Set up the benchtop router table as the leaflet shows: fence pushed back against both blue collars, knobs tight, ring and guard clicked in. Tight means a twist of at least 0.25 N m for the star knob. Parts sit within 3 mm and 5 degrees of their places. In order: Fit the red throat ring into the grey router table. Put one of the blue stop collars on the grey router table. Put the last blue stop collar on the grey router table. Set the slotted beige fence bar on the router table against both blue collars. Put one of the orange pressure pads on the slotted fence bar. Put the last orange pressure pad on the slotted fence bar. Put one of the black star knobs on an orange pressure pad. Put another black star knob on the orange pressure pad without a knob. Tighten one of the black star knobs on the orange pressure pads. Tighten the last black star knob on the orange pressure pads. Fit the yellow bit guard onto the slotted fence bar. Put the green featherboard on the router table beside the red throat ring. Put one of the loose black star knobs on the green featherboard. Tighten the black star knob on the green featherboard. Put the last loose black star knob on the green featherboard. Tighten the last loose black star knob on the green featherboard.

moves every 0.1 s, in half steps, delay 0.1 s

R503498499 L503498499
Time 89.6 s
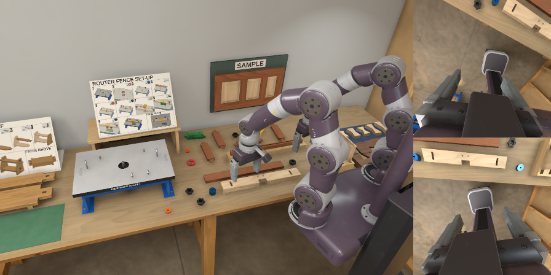C538 R610717507501600500587499550094e651612475 L541713458501600500587499549094e578609423

B502502499
B506508496
R498500499 L498500499 B511517493
B517525489
B523532486
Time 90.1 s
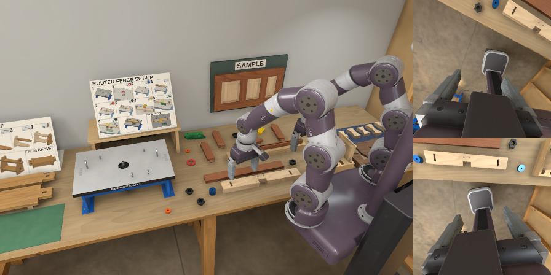C538 R607717508500600500588500548094e647612476 L537712460500600500588500548094e573609425

B528539483
B531545480
B535549478
B537552476
B539554475
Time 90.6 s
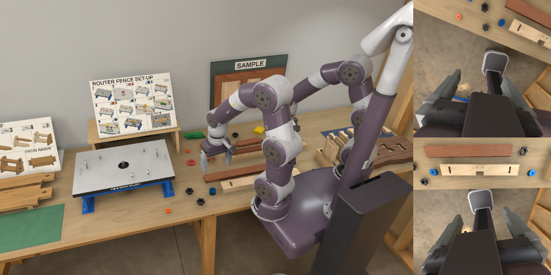C538 R584717514501600500591499542094e624612478 L510713471501600500591499542094e547609432

B540556475
B539555476
B538553476
B536550477
B532546479
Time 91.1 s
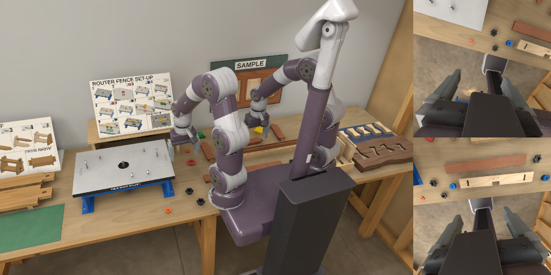C538 R556717523501600500594499533094e593612484 L478713488501600500594499533094e512609445

B529541482
B525535485
B519528488
B513520491
B508511495
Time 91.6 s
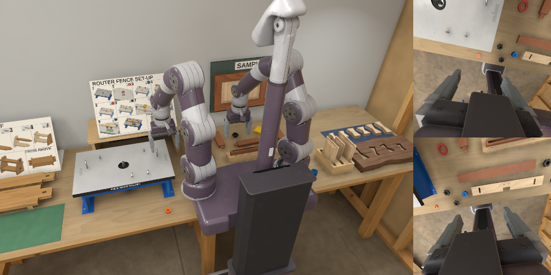C538 R538718531501600500596499527094e572612489 L459713500501600499596499527094e489609456

hold
hold
hold
hold
hold
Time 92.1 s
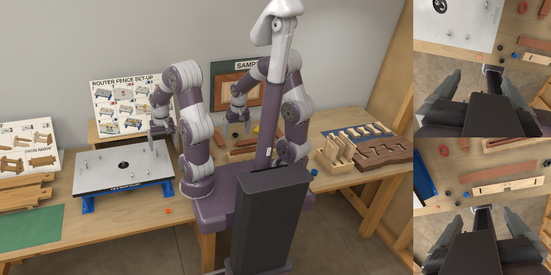C538 R538717531501600500596499527094e569612490 L458713501501600500596499527094e485609458

hold
hold
hold
R527510503500504500460 L511514516500500500472
R551524509500510500460 L516532539
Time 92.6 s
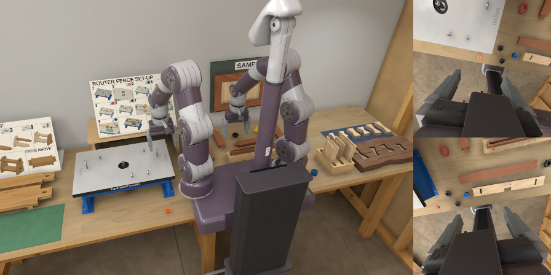C538 R538718531501600500596499527094e569612490 L458713501501600500596499527094e485609458

R573538516500514500464 L520548558
R587546520502516501500 L523558572
R596548521503518499500 L527564577
R598548521501520498500 L528564578
R601548520501520498500 L528564578504500500500
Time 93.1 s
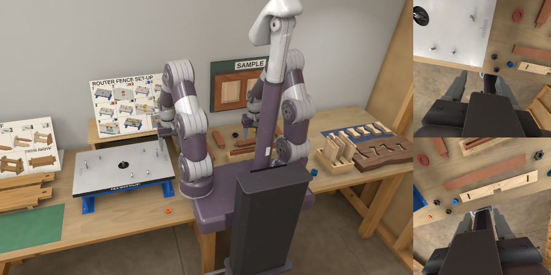C538 R559729536500600499599500513049e573614496 L463728518501600498596500527066e480616476

R601548520501518498500 L528564578
R600548519502518497500 L528566575
R600548519502520497500 L528566575
R600548519502520497500 L527564577
R600550519502518497500 L527564577
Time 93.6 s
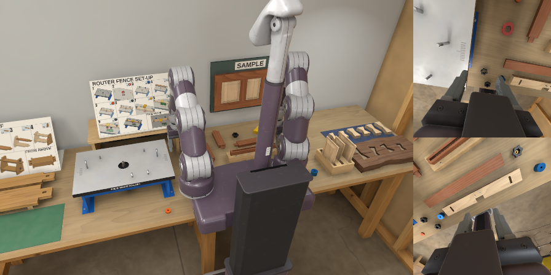C538 R586743541499600499600501494049e584621509 L471746539500600499596500527066e480631498

R600548519502518497500 L525564576
R600548519501520498500 L525564576
R598548518501520498500 L527564577
R598548518502518497500 L527564577
R600548519502518497500 L524562573
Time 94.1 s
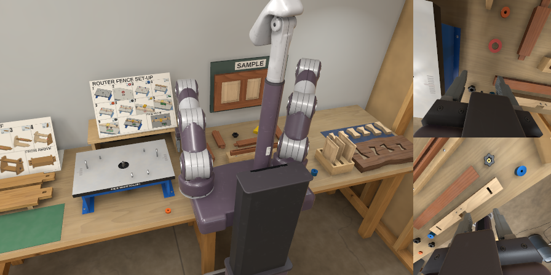C538 R612757546499600499597501477049e601632520 L478764560500600498596500527066e483651515

R600546519501520498500 L520560568504500500500
R598546518501518498500 L516554556
R598546518502518497500 L513550539
R593546518502518497500 L508540522
R589544517501518498500 L502530508
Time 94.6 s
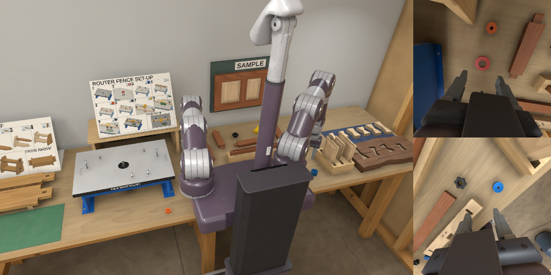C538 R638770551499600500592501460049e620647525 L483780575500600499596500527066e487674523

R575542513499514497500 L499516502
R559540512500512496500 L498504499502500501500
R534536506
R515528503501502498500
R503516499
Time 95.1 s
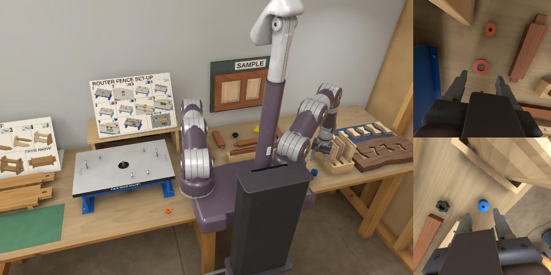C538 R654782554499600499587500451049e631662527 L483783576500600500596500527066e487679524

hold
L499498497
hold
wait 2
R499496497 L498498496
R498494496 L498496496
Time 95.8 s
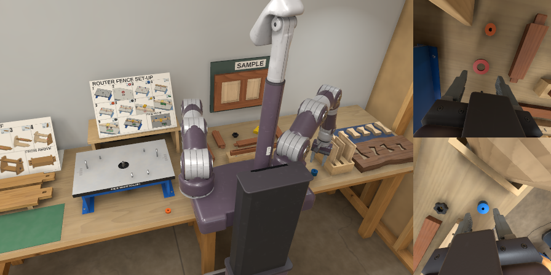C538 R654783554500600500587500451049e631664527 L483783576500600500596500527066e487679524

L498496496
hold
hold
hold
L496516495
L495536492
